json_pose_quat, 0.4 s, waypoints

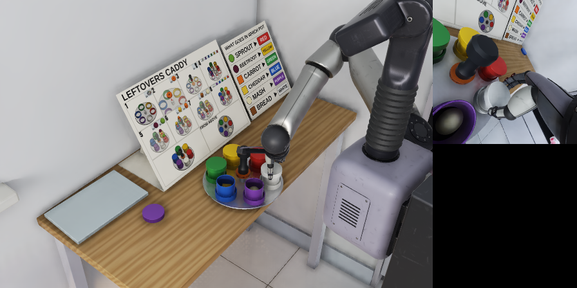R 381 -103 62, 0 0 -100, 51 -86 0, 51, tips 13 8 105, 20 72 105, 5 71 105, -9 36 47. Base. Camera -252 727 950, 57 -55 -61, -70 -72 0
{"arm": {"position": [0.381, -0.103, 0.062], "rotation": [0.000, 0.965, 0.262, 0.000], "gripper": 0.051, "thumb": [0.013, 0.008, 0.105], "index": [0.020, 0.072, 0.105], "middle": [0.005, 0.071, 0.105], "ring": [-0.009, 0.036, 0.047]}, "base": [0.000, 0.000, 0.000]}

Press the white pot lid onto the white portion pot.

{"arm": {"position": [0.380, -0.103, 0.051], "gripper": 0.036, "thumb": [0.015, 0.043, 0.096], "index": [0.018, 0.054, 0.103], "middle": [0.005, 0.054, 0.100]}}
